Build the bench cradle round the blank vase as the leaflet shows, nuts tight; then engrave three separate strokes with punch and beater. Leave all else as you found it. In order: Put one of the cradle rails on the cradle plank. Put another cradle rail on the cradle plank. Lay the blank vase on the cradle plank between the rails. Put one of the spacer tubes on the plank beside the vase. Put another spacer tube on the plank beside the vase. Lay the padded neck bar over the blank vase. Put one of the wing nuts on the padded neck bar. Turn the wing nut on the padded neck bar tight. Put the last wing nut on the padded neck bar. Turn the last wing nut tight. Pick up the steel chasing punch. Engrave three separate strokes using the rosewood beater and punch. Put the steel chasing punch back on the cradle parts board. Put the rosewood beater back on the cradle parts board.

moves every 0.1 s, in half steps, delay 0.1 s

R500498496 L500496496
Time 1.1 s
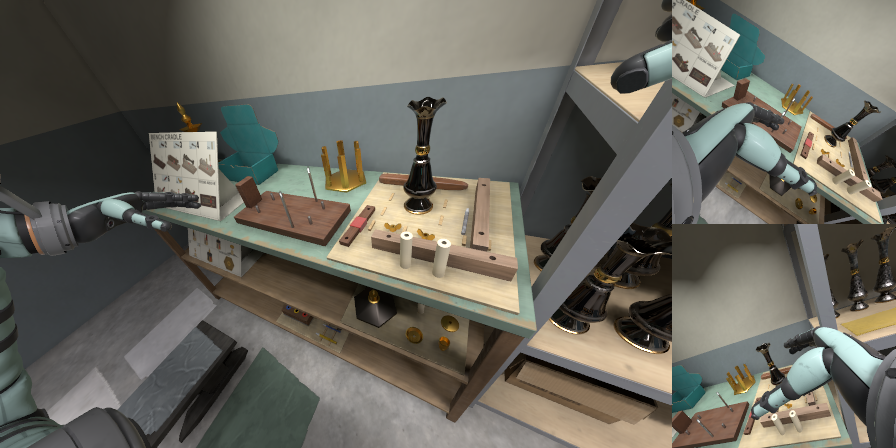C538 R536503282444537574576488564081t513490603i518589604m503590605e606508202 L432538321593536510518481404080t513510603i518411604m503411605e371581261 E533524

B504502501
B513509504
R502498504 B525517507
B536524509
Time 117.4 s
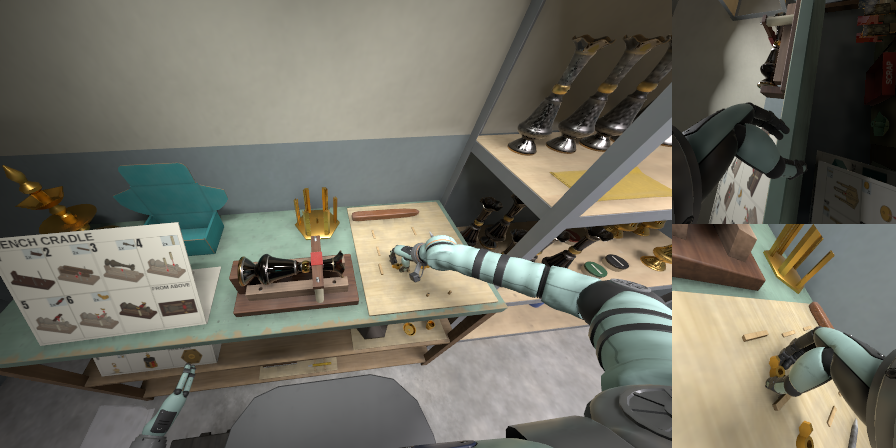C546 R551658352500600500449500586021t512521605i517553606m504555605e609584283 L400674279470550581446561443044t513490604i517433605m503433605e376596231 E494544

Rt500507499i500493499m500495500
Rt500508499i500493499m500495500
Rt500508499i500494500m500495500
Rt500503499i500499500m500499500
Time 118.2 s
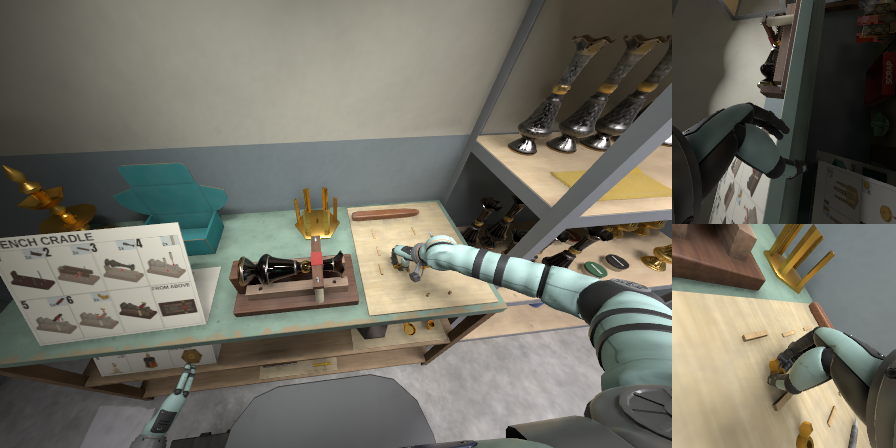C547 R551658352500600500449500586008t513527604i518545605m503549605e609584283 L400674279470550581446561443044t513490604i517433605m503433605e376596231 E494544

Rm500493497
hold
Rm501493497
hold
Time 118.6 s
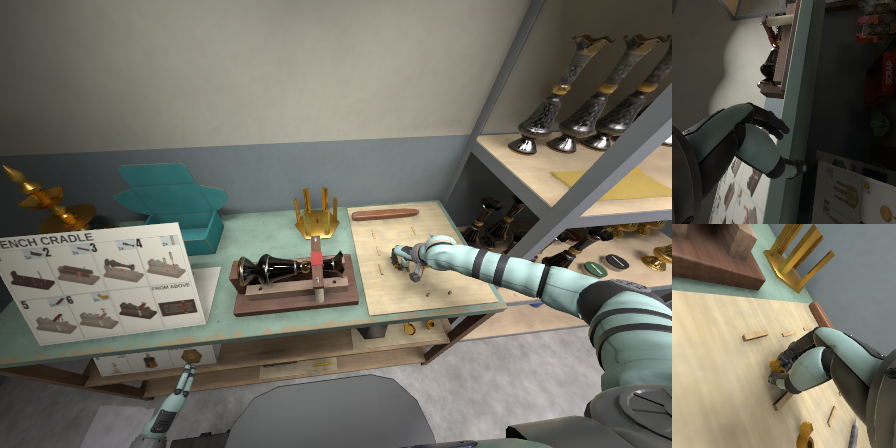C547 R551658352500600500449500586007t513528604i517544604m503549605e609584283 L400674279470550581446561443044t513490604i517433605m503433605e376596231 E494544

hold
hold
R500492498
R498458500
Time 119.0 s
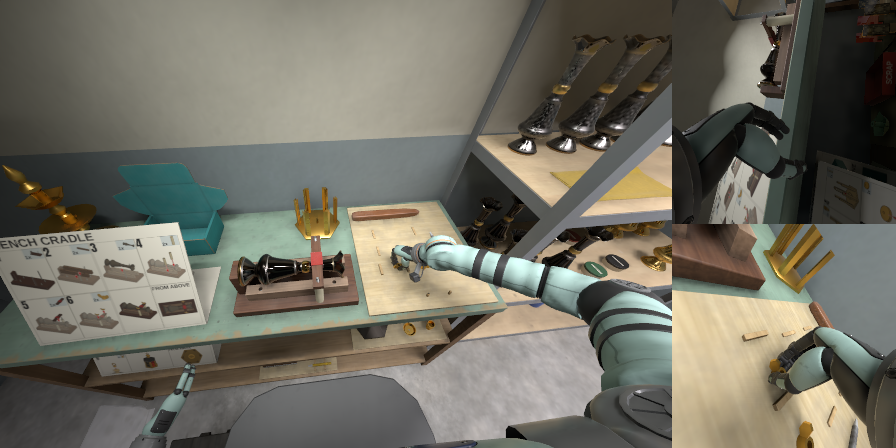C547 R551658352500600500449500586007t513528604i517544604m504549605e609584283 L400674279470550581446561443044t513490604i517433605m503433605e376596231 E494544

R490420500500498500500t501515495i500492497
R466414501t501513496i500493497m500494497
R438426503t501515495i499492497m500493497
R420442504t502517494i499491496m500492496
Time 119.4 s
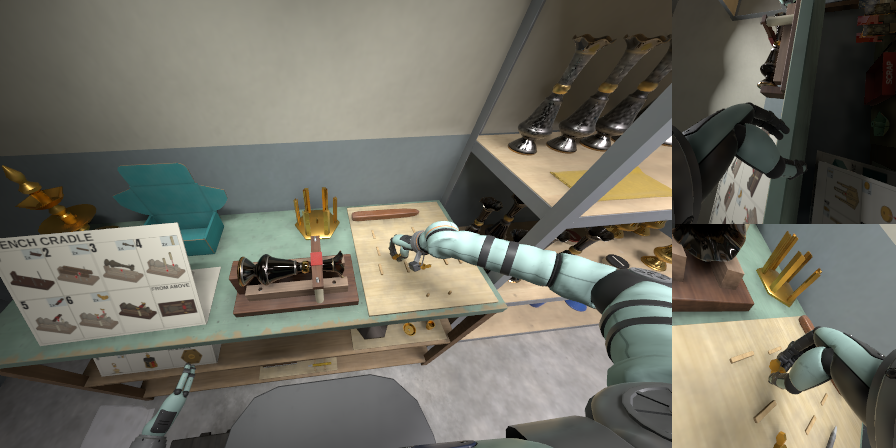C547 R546644352500600500448500585007t512527604i518544605m504550605e611578284 L400674279470550581446561443044t513490604i517433605m503433605e376596230 E494544

R410452506t502519493i499490496
R408456508500498500500
R408458506
R410458504500498500500
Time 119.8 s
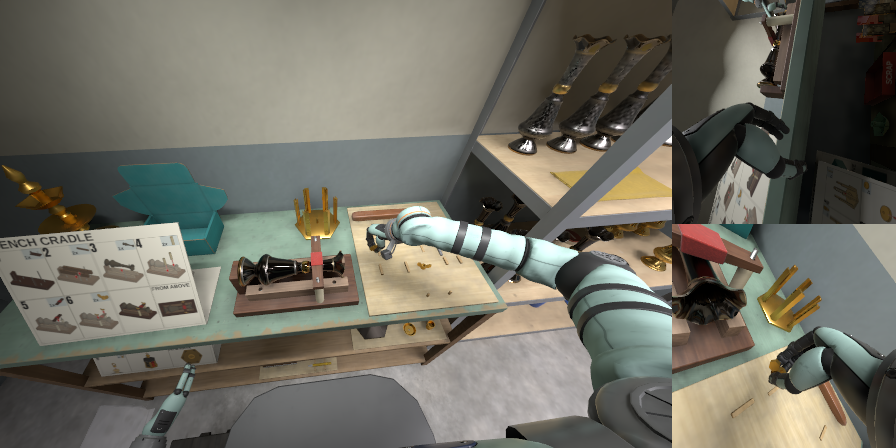C547 R526634353500600500447500585006t512528604i518544605m503549605e602579293 L400674279470550581446561443044t513490604i517433605m503433605e376596230 E494544

R410458504e438492549
R408458506500498500500
R410458506
R410458506
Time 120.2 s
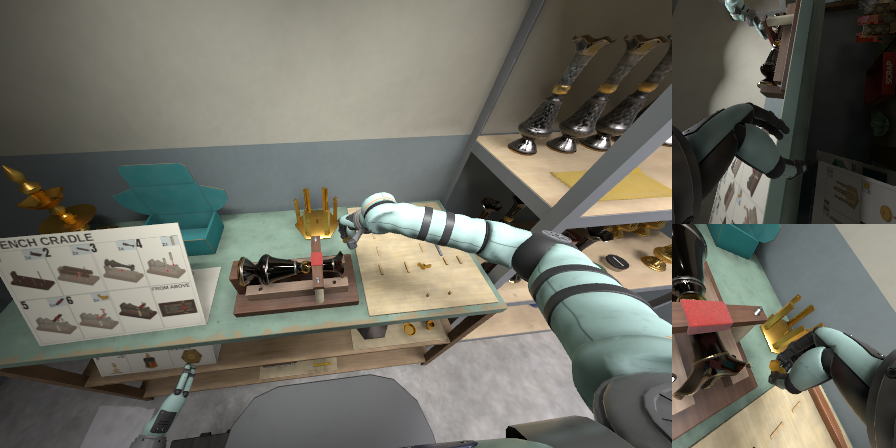C547 R506625354500600500446501584006t512528604i518544605m503549605e588578303 L400674279470550581446561443044t513490604i517433605m503433605e376596230 E494544

R412462506500498500500
R422482503
R436502501
R464504500
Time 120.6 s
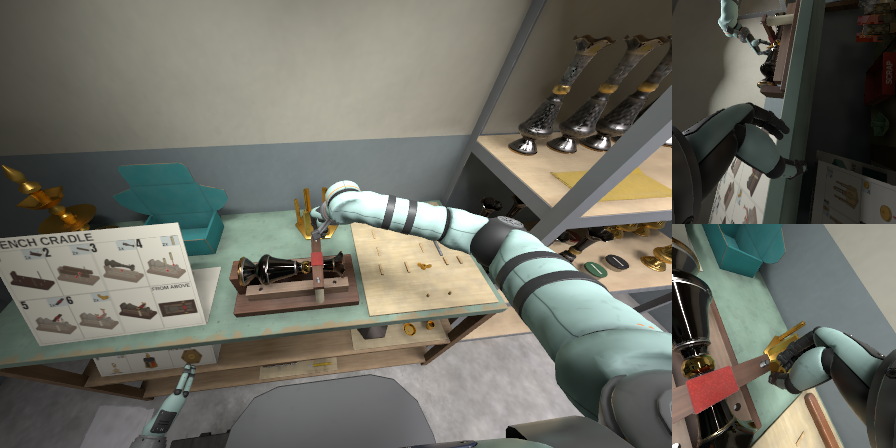C547 R487620355501600499446501584006t512528604i518544605m503549605e572576310 L400674279470550581446561443044t513490604i517433605m503433605e377596230 E494544

hold
R502498498
hold
R502498498502500500500
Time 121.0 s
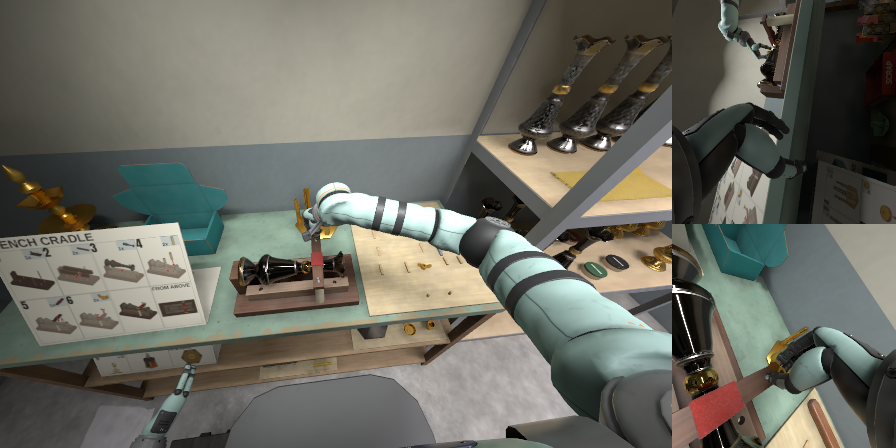C547 R484621355501600499446501584006t512528604i518544605m503549605e567577311 L400674279470550581446561443044t513490604i517433605m503433605e376596230 E494544

R500498498508500500500
R498500498512500499500
R498502498508500498500
R502502498
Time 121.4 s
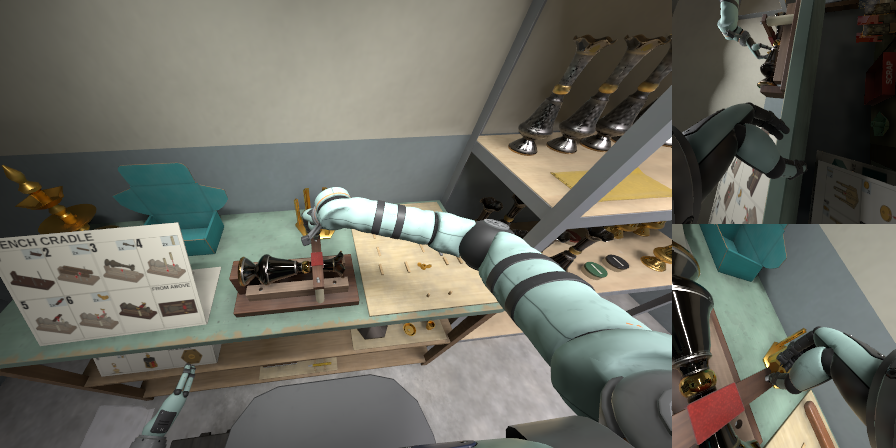C547 R484621356501600505446496584006t512528604i518544605m503549605e567578310 L400674279471550581446561443044t513490604i517433605m503433605e377596230 E494544

R502502498
R502504498
R502506498
R504506498
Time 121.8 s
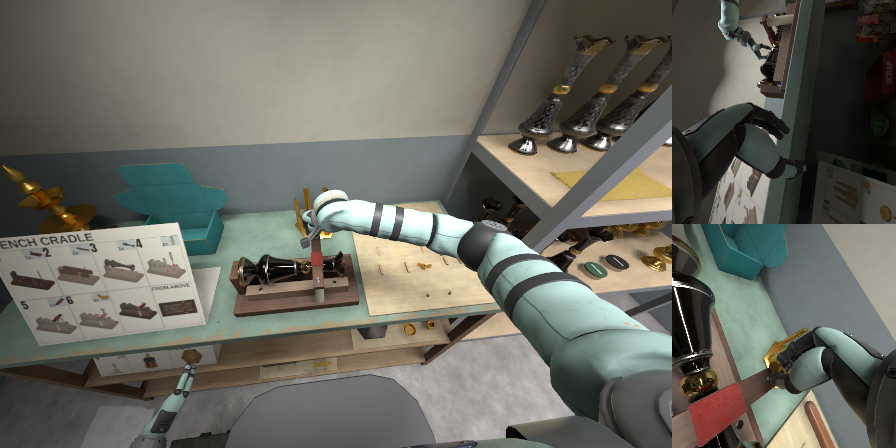C547 R483623356502600505446497584006t512528604i518544605m503549605e566579310 L400674279470550581446561443044t513490604i517433605m503433605e376596230 E494544

hold
hold
hold
hold
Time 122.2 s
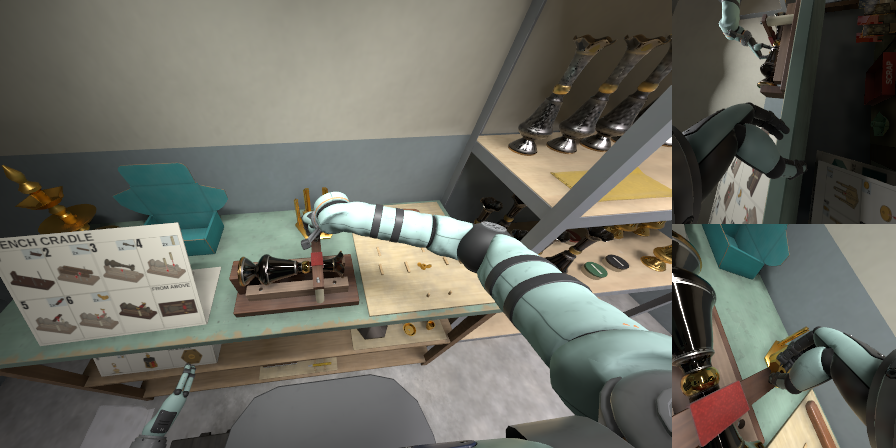C547 R484624356502600505446497584006t512528604i518544605m503549605e567579310 L400674279470550581446561443044t513490604i517433605m503433605e376596230 E494544

R502502500
R502506500t503518494m501491496
hold
hold
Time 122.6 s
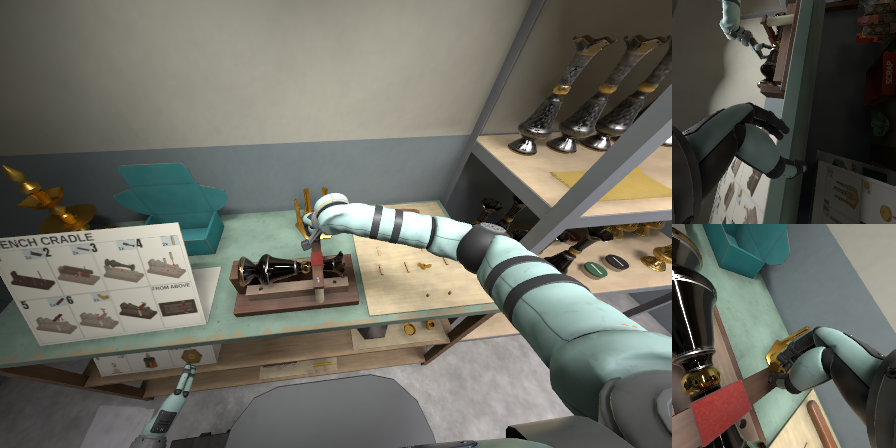C546 R484625356502600505446497584006t513527604i518543605m504549605e566580310 L400674279470550581446561443044t513490604i517433605m503433605e376596230 E494544

R500500498t502514495i499493497m500494497
R500502496t500505499i499498499m500498499
Rt500500499i500501500m500501500
R500502498498500498500t500499500i500502500m500501500
Rt501498500i500502500m500502500
R502500498t501498500i500503500m500502500
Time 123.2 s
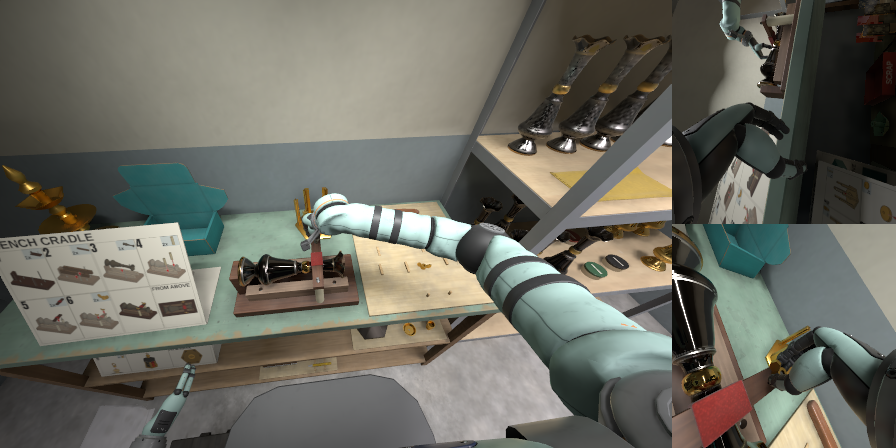C547 R483625356503600505446497584010t512525604i518544605m504550605e566580310 L400674279470550581446561443044t513490604i517433605m503433605e376596230 E494544

Rt500495500i500508500m500506500
R506496500500498502500t500490500i500515501m500511500
R525492515496492504500t500487500i500519501m500514500
R541490532490484504500t500491500
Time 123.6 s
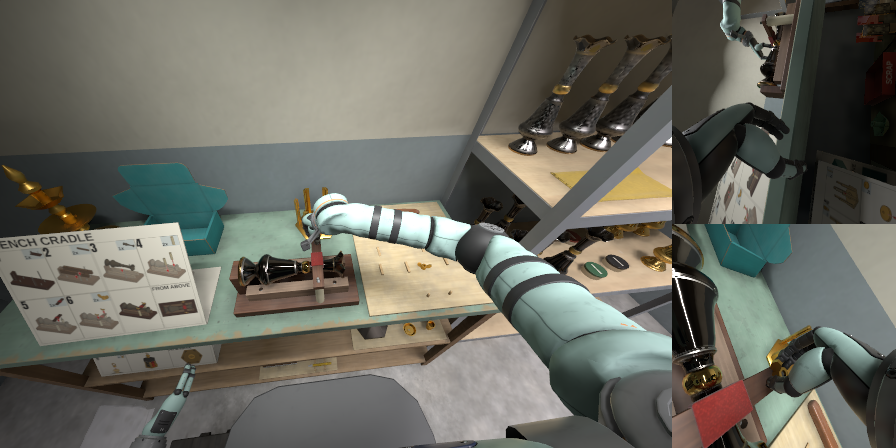C547 R484625356502600504445498584021t512520604i518552605m504556605e566580309 L400674279470550581446561443044t513490604i517433605m503433605e377596230 E494544

R528492545492482502500
R502496550498482502500t500499500
R474496539500482500500
R461496522500482500500
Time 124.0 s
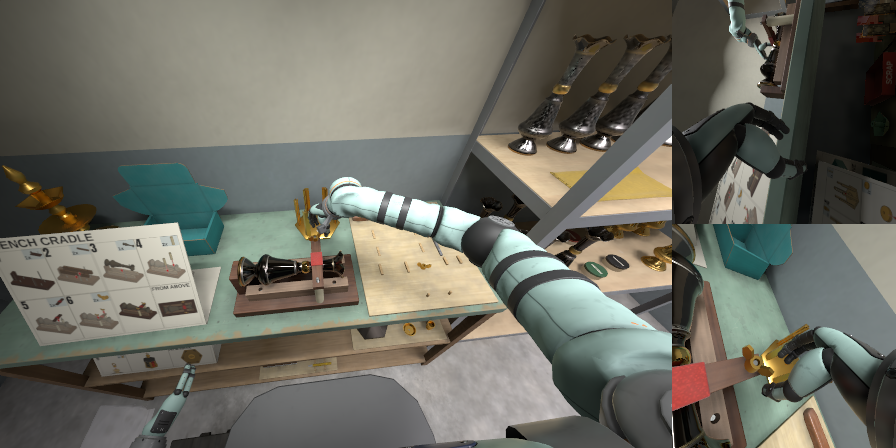C547 R488625365500600499435501576042t512512604i518566605m504567605e567576311 L400674279470550581446561443044t513490604i517433605m503433605e376596230 E494544

R466496496502482500500
R479496475502484500500
R491496478
R500498492500498502500
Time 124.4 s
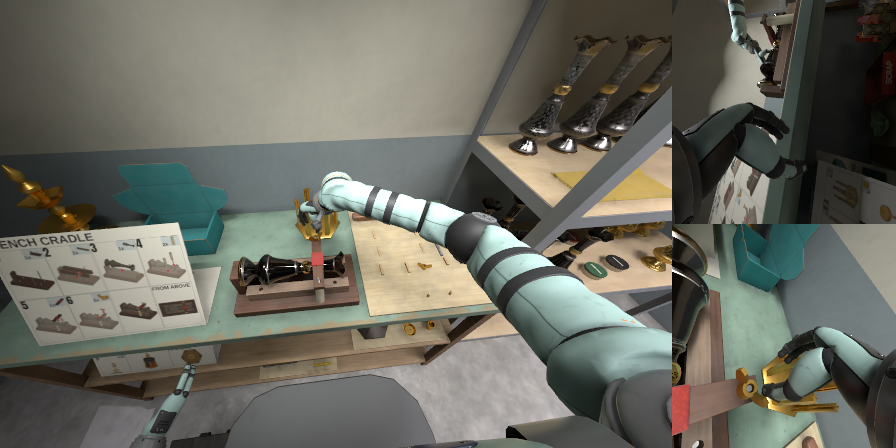C547 R481624365501600500425501566042t512512604i518566605m504567605e561575312 L400674279471550581446561443044t513490604i517433605m503433605e377596230 E494544

R502498496
R502498498500500500500
R502498498
Rt502498500e502500504 L502496498e496500502
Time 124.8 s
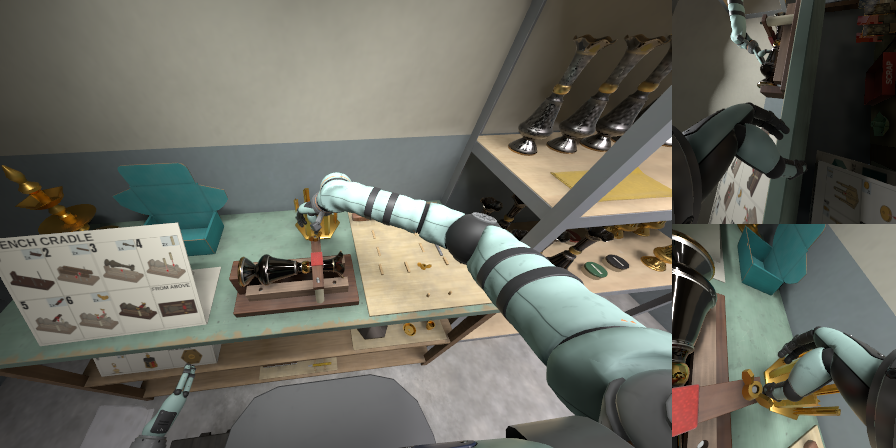C547 R480624365501600499424501565041t512513604i518566605m504567605e561575312 L400674279470550581446561443044t513490604i517433605m503433605e376596230 E494544

R504496498e504504506 L502494498e490502502
R504494498e506512508 Le486504505
Re506516510 Le482506505
Re509518514 Le480508505
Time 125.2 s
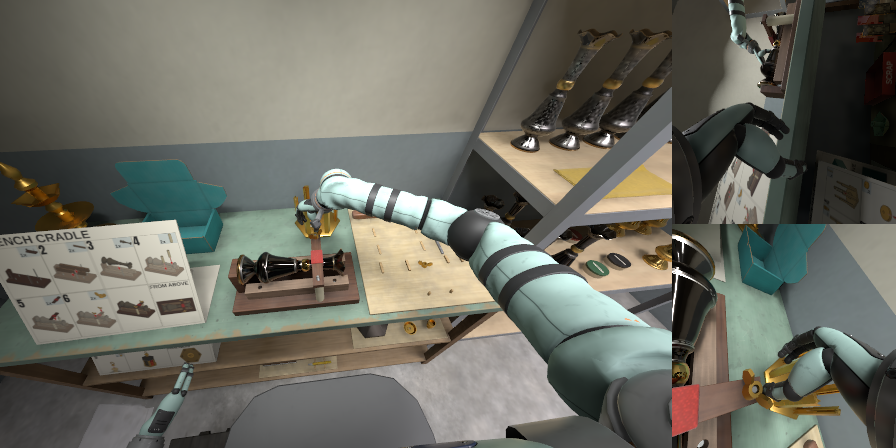C547 R480621364501600500424501565041t513513604i518566605m504567605e562574312 L400671278470550581446561442044t513490604i517433605m503433605e375594230 E494544

Rt501497500e509520516 Le480508507
Re507522516 Le480508507
R502496498t500497500e507522514 Le482508507
Re505518514 L502496500e486508507
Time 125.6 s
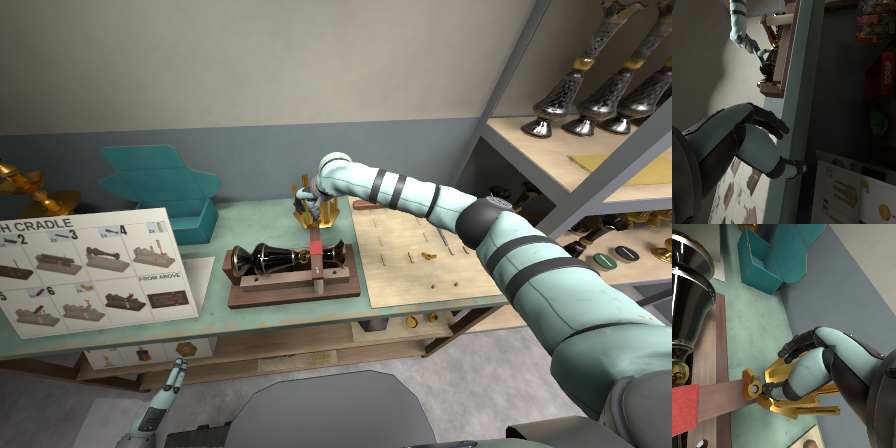C548 R481613360501600500424501566042t514512604i518566605m504567605e564569312 L400662274470551581446561442044t513490604i517433605m503433605e371586227 E494544

Re505516512 Le488508507
R502498498e502514508 L502498498e492506504
Re500510506 Le496506502
hold
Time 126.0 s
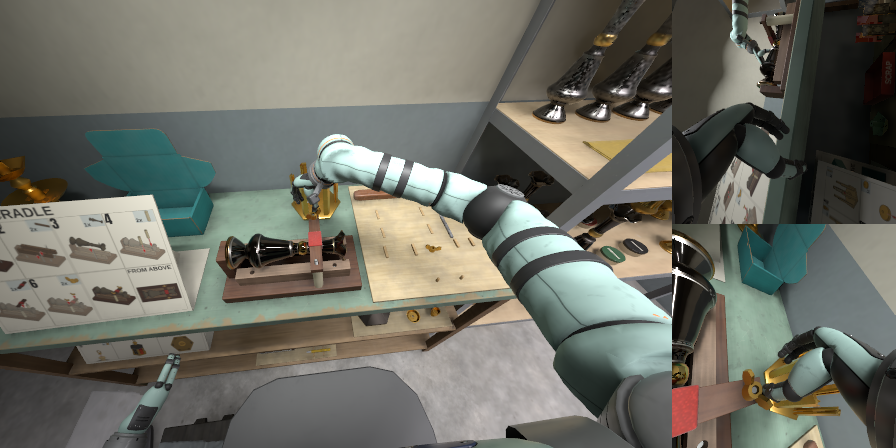C550 R481605357501600500424501566043t513511604i518566605m504567605e566566311 L401655271470550581446561442044t513490604i517433605m503433605e368580225 E494544

hold
Rt499499500
Rt499500500
hold
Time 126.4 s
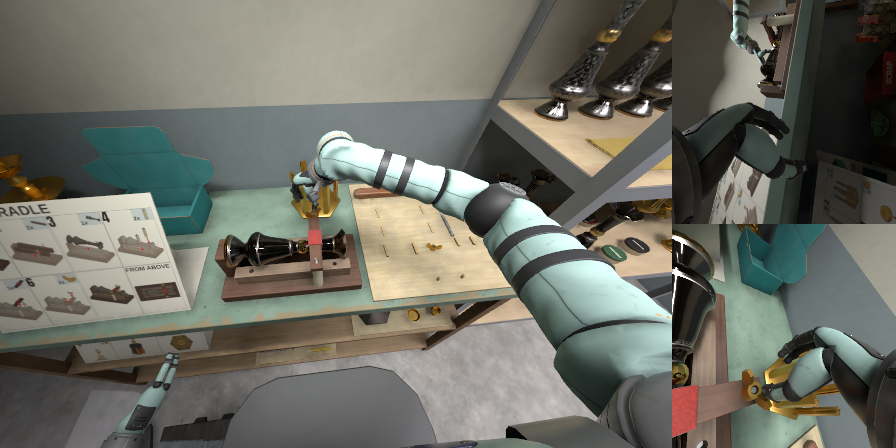C550 R481604357501600500424501566043t513511604i518566605m504567605e566565311 L401654271471550581446561443044t513490604i517433605m503433605e368580225 E494544

R506500496500498500500
R519498485500492502500t500501500
R531496473500488502500
R522498453500484502500t499498500
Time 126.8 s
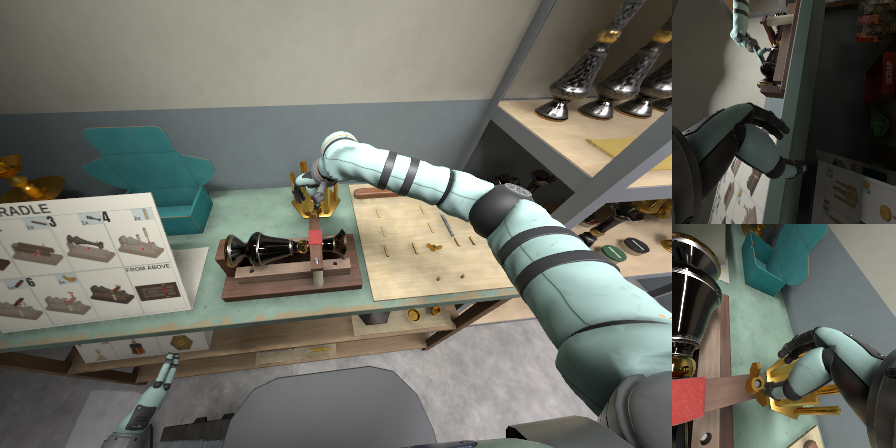C550 R484604355500600500422501563040t513514604i518566605m504567605e568565311 L401655271471550581446561443044t513490604i517433605m503433605e369580225 E494544

R497498440500480502500
R464496458500480500500t501497500
R439498489500482500500t502497500
R449498524500482500500
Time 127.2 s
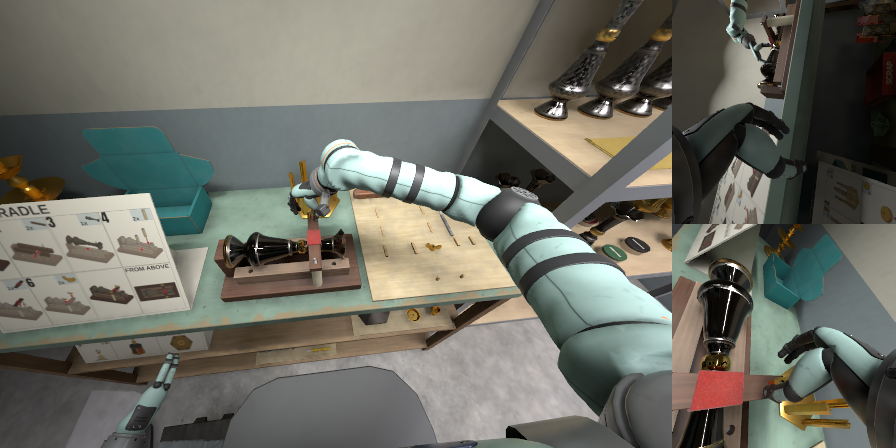C550 R479604346500600500414500551043t511511604i518566605m504567605e570567310 L400654271470550581446561443044t513490604i517433605m503433605e367580225 E494544

R476498549500480500500
R516498547500480502500t501503500
R547498530500482502500t499505500
R560498495502482500500t496504500
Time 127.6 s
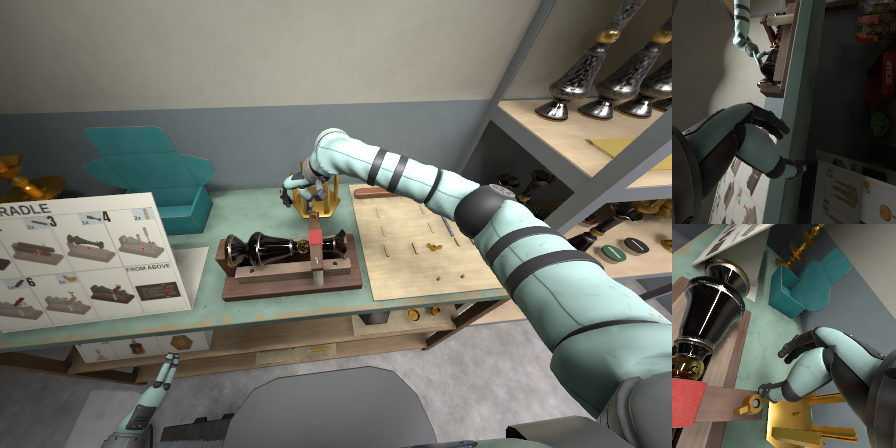C550 R477604355500600499407500538043t517511604i518566605m504567605e563566312 L401655271471550581446561443044t513490604i517433605m503433605e369580225 E494544

R554498462502482500500
R519500441500482500500t497498500
R481498439498480500500
R450498464498480500500t501498501 L498498498
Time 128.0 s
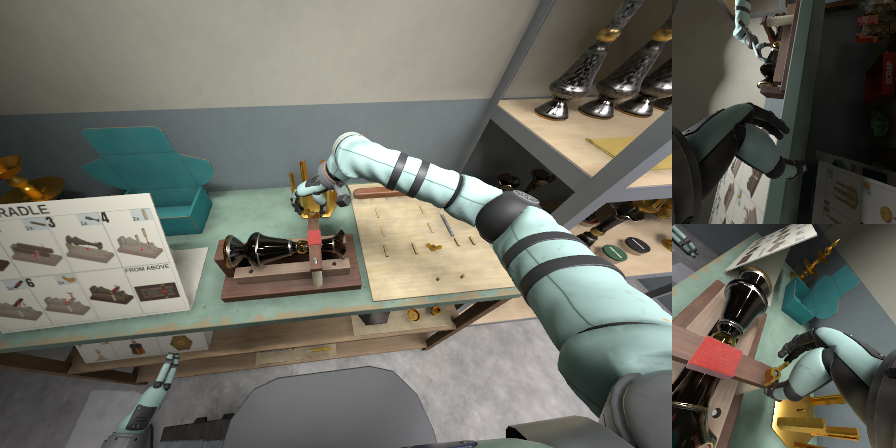C550 R483604347500600500403500524040t510514604i518566605m504567605e571568309 L400654271470550581446561443044t513490604i517433605m503433605e367580225 E494544

R440498497500482500500t502499501
R459498532500482500500t503501500
R490498552500482500500
R528498543500482502500t500504500
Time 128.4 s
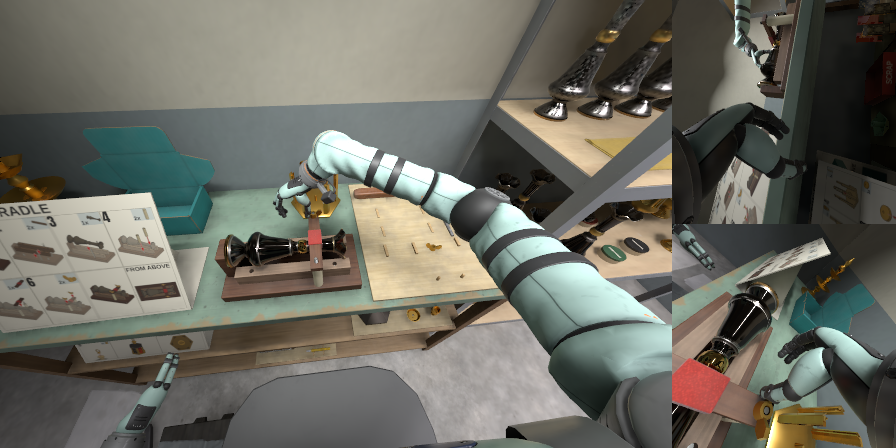C550 R474605349500600499400500510045t514509605i518566605m504567605e561568312 L401655271471550581446561443044t513490604i517433605m503433605e368580225 E494544

R557498519502480502500t498503500
R561500483502480500500t497501500
R546498450500482500500t497499500
R507498438500482500500t499498500
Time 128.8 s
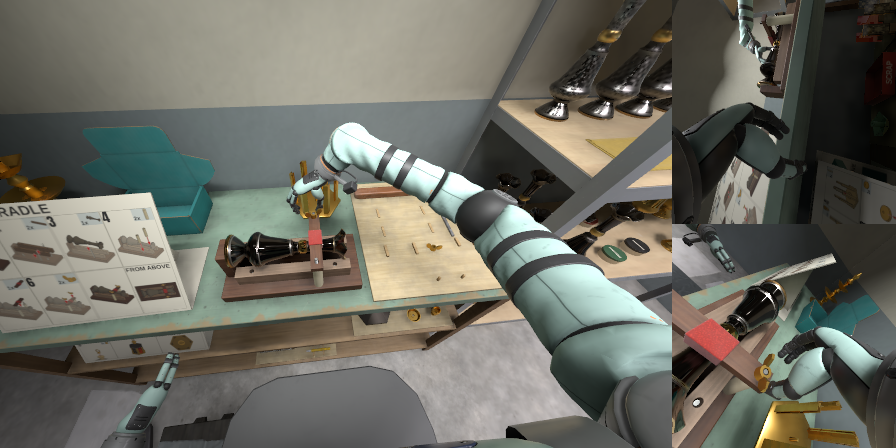C550 R484605350500600500400500495039t512515605i518566605m504567605e564568311 L401654271471550581446561443044t513490604i517433605m503433605e368580225 E494544

R469498443500480500500t500497500
R447498474500480500500t502498500
R444496510498482500500t503500500
R470498541498482500500
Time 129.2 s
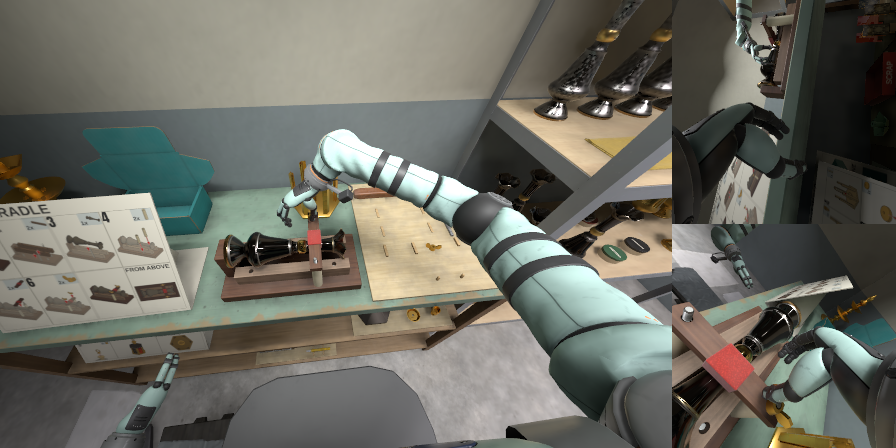C550 R477605342500600500402500480045t512509605i518566605m504567605e562570311 L400654271470550581446561443044t513490604i517433605m503433605e368580225 E494544

R504498554500482500500t501503499
R542498536502482500500t498503499
R562498509502482500500
R557500471502482500500t498498500
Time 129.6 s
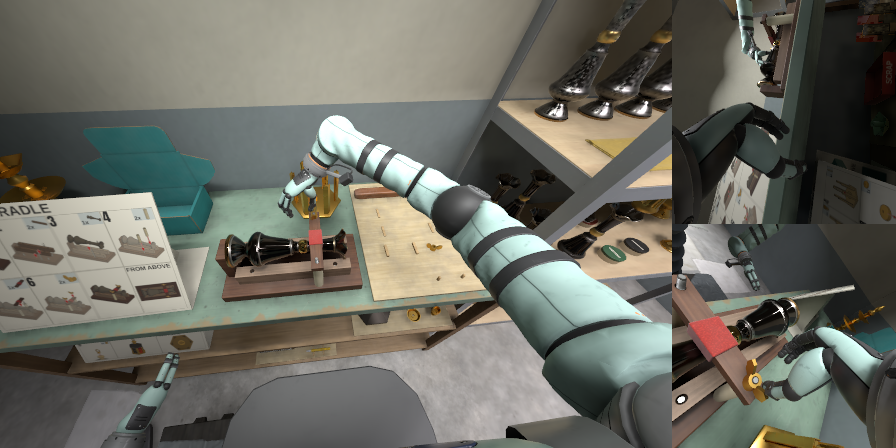C550 R480605351500600499406500466039t514515604i518566605m504567605e553567312 L401655271471550581446561443044t513490604i517433605m503433605e369580225 E494544

R535498440500480500500t499498500
R495496438500480500500t500498501
R460496452500482500500t502498501
R445498488498482500500
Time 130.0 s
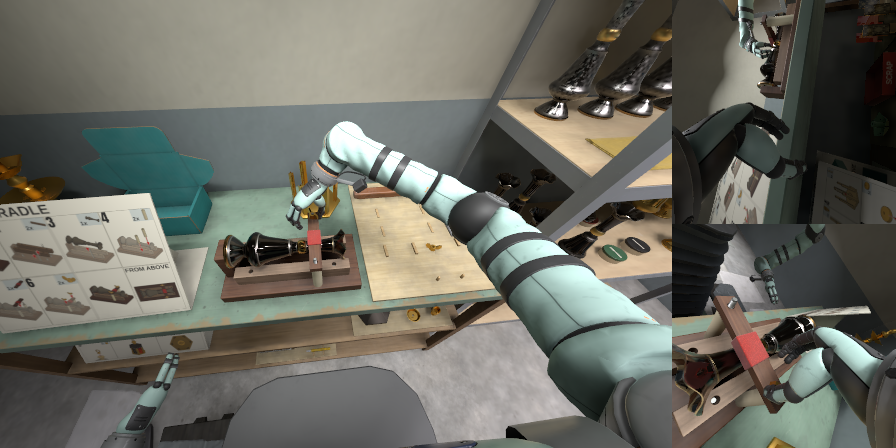C550 R482605340499600501412500453044t510510604i518566605m504567605e560569311 L400654271470550581446561443044t513490604i517433605m503433605e367580225 E494544

R451498524498480500500t502503500
R482498545500482500500t500504500
R518498551502482500500t498504500
R549498528502480500500t497502500
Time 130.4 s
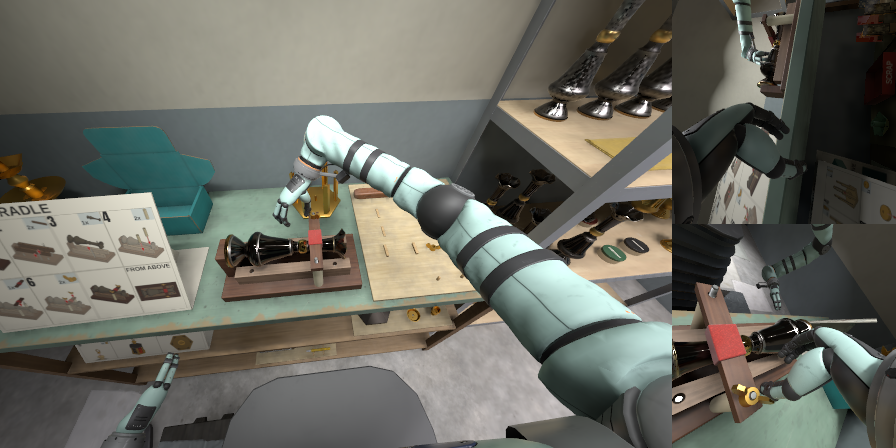C550 R476605346500600499419499441041t515513605i518566605m504567605e546566312 L401655271471550581446561443044t513490604i517433605m503433605e368580226 E494544

R564498497500482500500t497499500
R549498472500484500500
R522498459500486500500t500497500
R507496470500492500500
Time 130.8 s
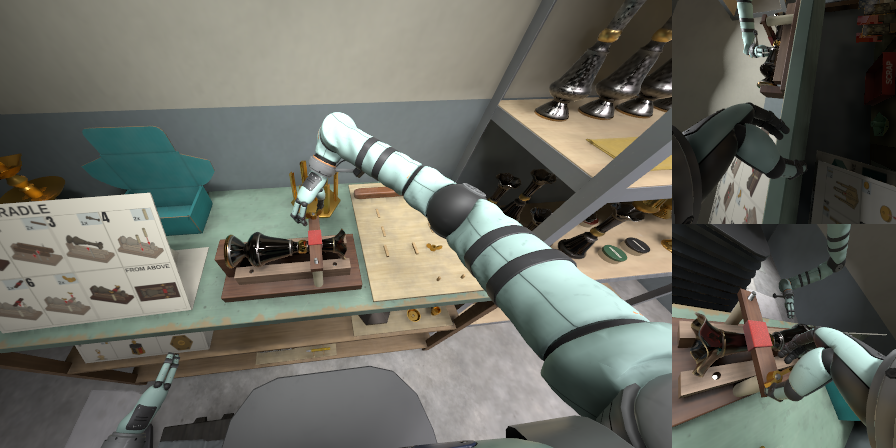C550 R486605345500600500428500430041t509513604i518566605m504567605e550566311 L401654271471550581446561443044t513490604i517433605m503433605e368580225 E494544

Rt505499500
Rt508502500
R502498494t509503500
R504496496t508501500i499497500m499498500
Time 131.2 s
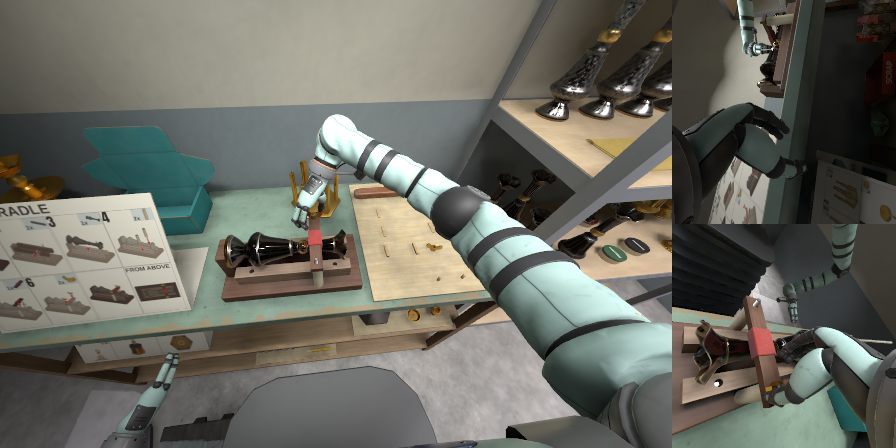C550 R486605343500600500430500428045t507509604i518566605m504567605e553567311 L401655271471550581446561443044t513490604i517433605m503433605e368580225 E494544

R504496504500496500500t507501501i499491500m499492500
R507494512500492500500t506503501i500496500m500496501
R505494516500490500500t503510500i500497499m500500499
R505496514t502523496i500491497m500496498
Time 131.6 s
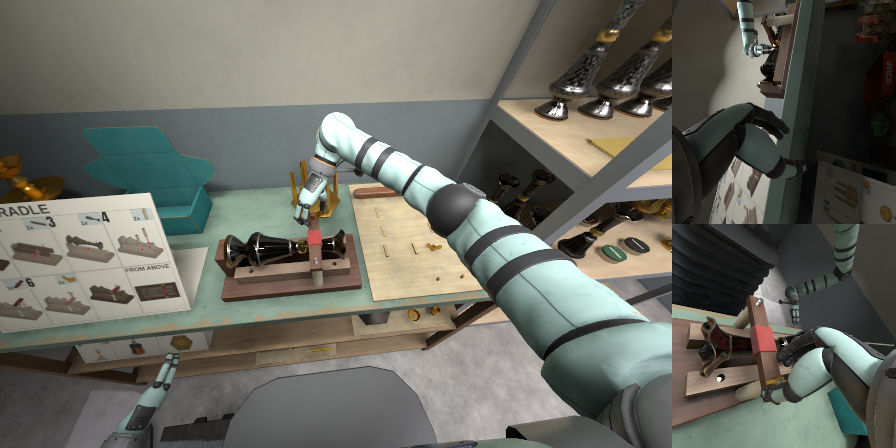C550 R486605345500600500434500425039t513510605i518561606m503562605e550566312 L401654271470550581446561443044t513490604i517433605m503433605e368580225 E494544

R502496508500524500500t502531492i499483495m500492497
R502496500500554500500t499500501i500498501m500496501
R502496494502566500500t500493502i500502503m500498502
R500494490502568500500t501495502i501507503
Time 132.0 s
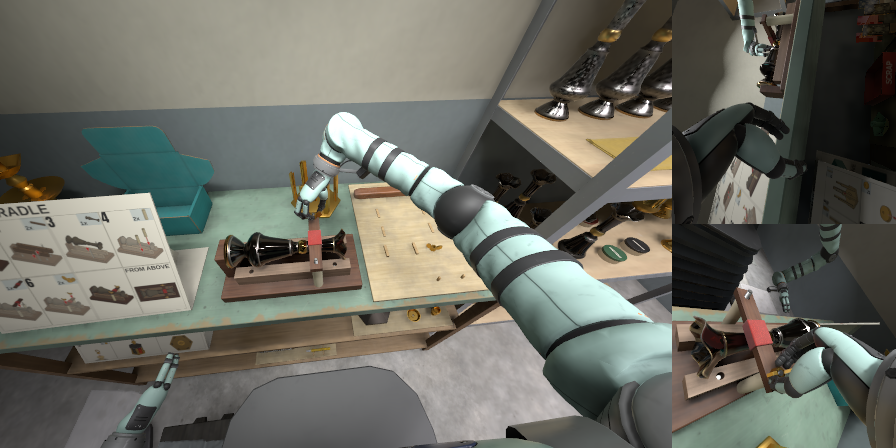C550 R487605346500600500418500443018t511523603i517551604m503557604e553566311 L401654271471550581446561443044t513490604i517433605m503433605e368580225 E494544

R498496492500568502500t503510498i500496499m500498500e562512489
R498498494500568502500t505525493i500486495m500492497
R500498494500568502500t506526492
R496496492500568502500t505520495i500493498m500494498
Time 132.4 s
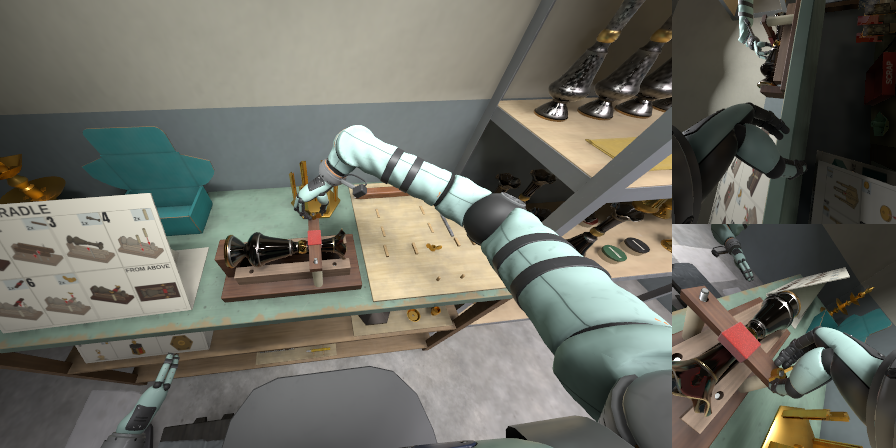C550 R486605346501600500400501491016t508523604i518547603m503557605e567569310 L401655271471550581446561443044t513490604i517433605m503433605e368580225 E494544

R494496492500566502500t506512497i500501501
R492496494500564502500t506509498i500506502m500495499
R492496496500562502500t507506499i500507502
R494496496500560502500t508505500i500506502m499496499
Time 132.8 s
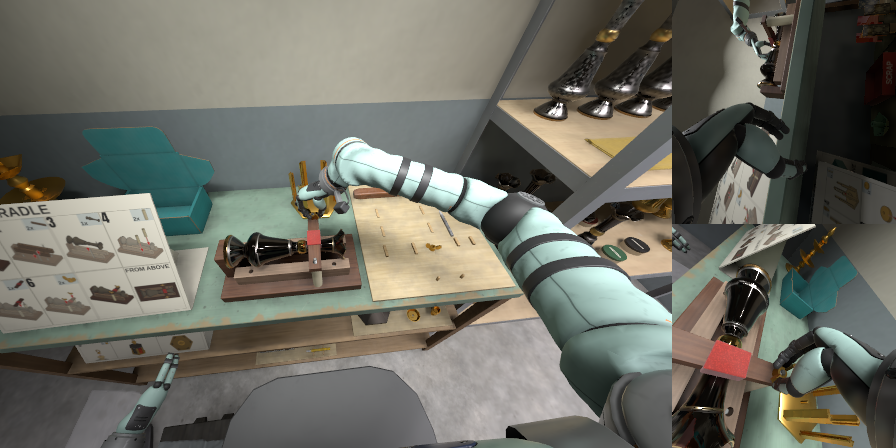C550 R485605346501600500408501539014t505525603i518546603m504557605e573568309 L400654271471550581446561443044t513490604i517433605m503433605e368580225 E494544

R494496498500556502500t509504500i500505501
R494496498500554502500t510503500i500504501m499497499
R496496498500550500500
R496496498500548500500t511503501
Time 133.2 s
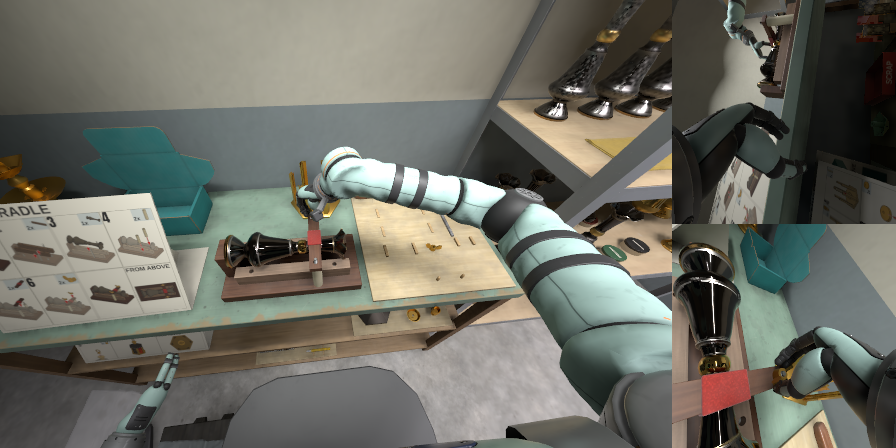C550 R484605346500600500431500573020t501522603i518552604m505557605e573567310 L400655271471550581446561443044t513490604i517433605m503433605e368580225 E494544

R498496500502546500500t512505501i500499500
R498494500502544500500t513508500m498496499
R500494500500542500500
R500496502500542500500t516507501m498496499
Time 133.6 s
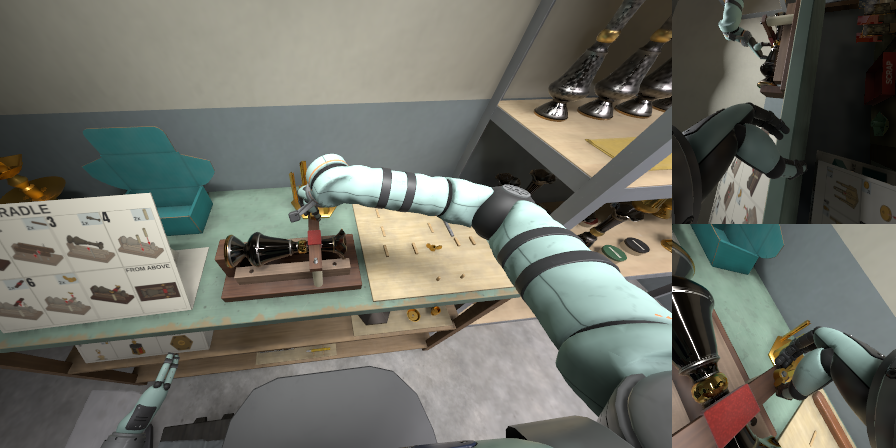C550 R484605346500600500457500590021t497521603i518552605m505558606e568566311 L401655271471550581446561443044t513490604i517433605m503433605e368580225 E494544

R500496502502540498500t516506501i500501500m498496499
R502494500502536498500t515505501i500502500
R502496500500524500500
R502496500500512500500t518504502m497497499
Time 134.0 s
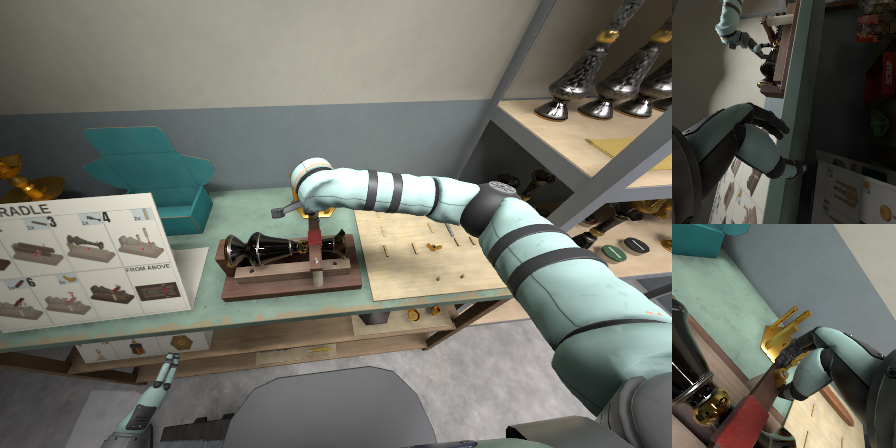C550 R483605347499600500481500598022t494521602i518553605m507558606e563565312 L401655271471550581446561443044t513490604i517433605m503433605e368580225 E494544

Rt519506502m497497499
Rt519507502i500499500m497496499
R504494500500502498500t515508501
R506494500498480498500t515506501i500501500m497498499
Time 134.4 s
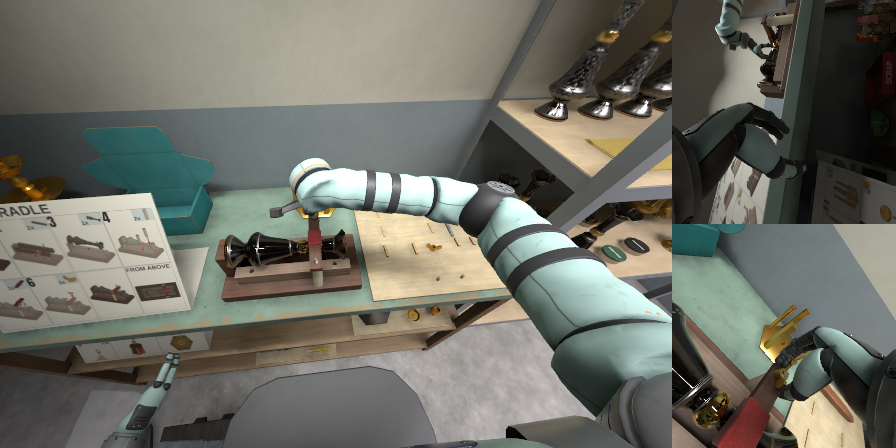C550 R483605347499600500481500598022t494521602i518553605m507557606e562565312 L401655271471550581446561443044t513490604i517433605m503433605e368580225 E494544

R506494502498454498500t514502502i500505500m497501499
R508494500500438498500t513498502i500507501m498503500
R508494498500432498500i500506501m498504500
R506496498500434500500t512499501m499504500
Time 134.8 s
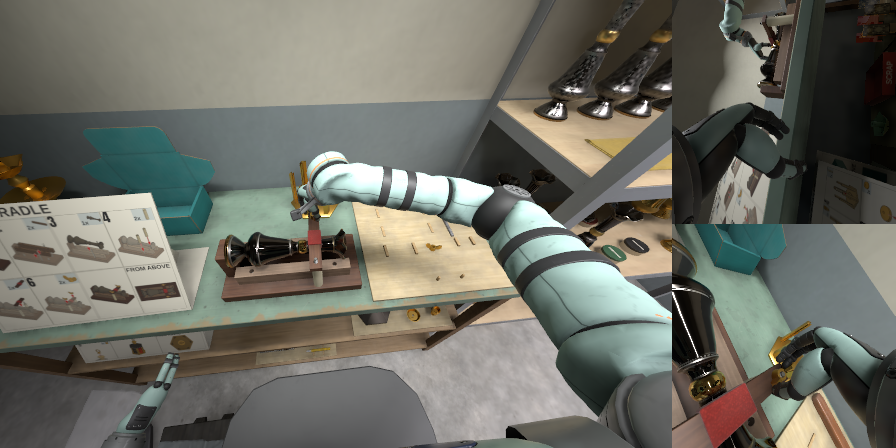C550 R484605347501600499446501584027t504519604i518558605m505558605e568566311 L401655271471550581446561443044t513490604i517433605m503433605e368580225 E494544

R506494496500440502500t512499501m499503500
R506484496500452502500t510499500m500501500
R504472496500468500500t507499500
R502460498500484500500m500499500
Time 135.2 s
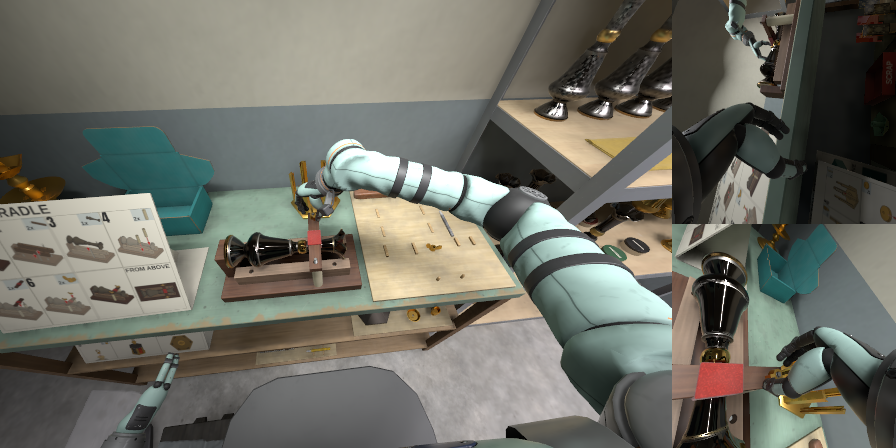C550 R485603347501600500417501555031t516517605i518560606m504562605e573566310 L400655271471550581446561443044t513490604i517433605m503433605e368580225 E494544

R502454498t498500500
R502470498t495501500
R502488498
hold
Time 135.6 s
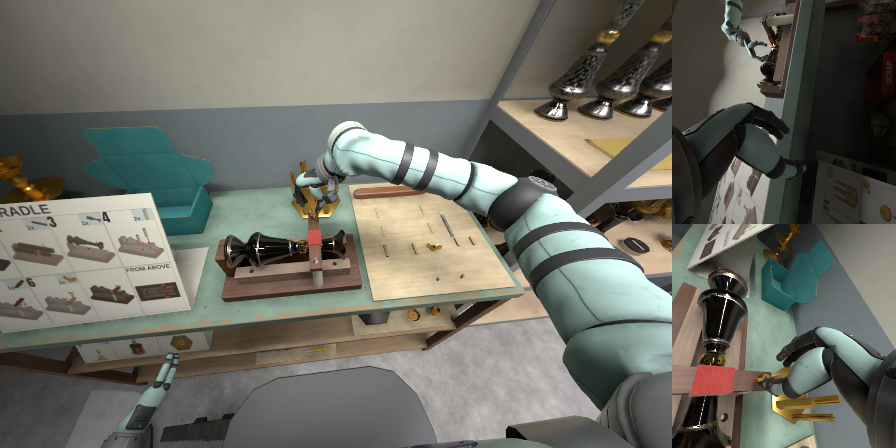C550 R485596347501600500414501552030t515518604i518560606m504561605e574562311 L401655271471550581446561443044t513490604i517433605m503433605e368580225 E494544

Rt498500500
R508496498500502500500t499500500
R536494496500512500500
R568496495500524500500
